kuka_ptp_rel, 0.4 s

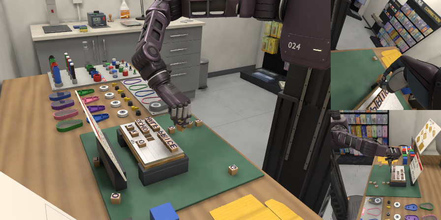R joints 91 55 -117 96 137 -49 -88, 437 -156 126, 1 12 -99, -17 98 11, 7, tips 13 26 104, 13 53 105, 5 37 53, -8 35 47, -18 35 43. Torso joints 747. Base. Camera 867 297 491, -57 -68 -46, -77 64 0

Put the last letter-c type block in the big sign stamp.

PTP_REL {A1 8.47, A2 5.26, A3 -10.31, A4 10.74, A5 -27.15, A6 21.36, A7 41.06}
GRIP(0.0)
SET_torso({t1 -1.5})
